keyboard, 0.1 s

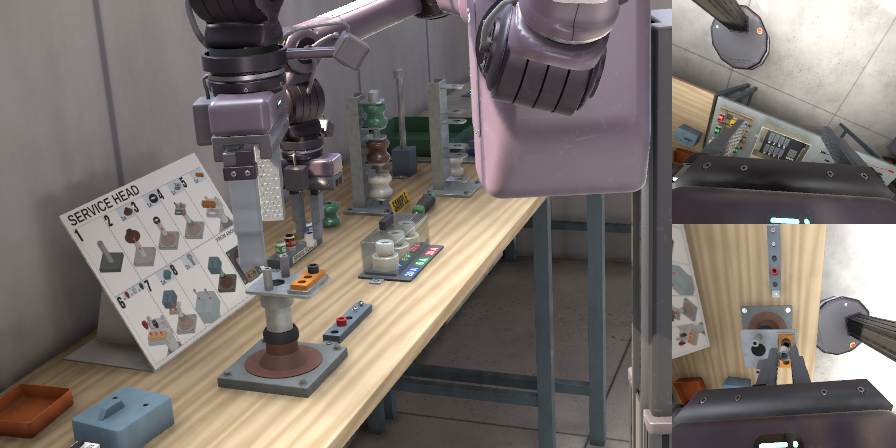R -84 533 1676, 0 100 1, 94 0 -33, 17. L -85 283 906, 0 100 0, -9 0 -100, 110. Base. Camera 1590, -2 30 95, 100 8 0

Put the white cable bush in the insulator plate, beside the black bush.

R> a2 f12 s5 e1 x17 L> a1 s1
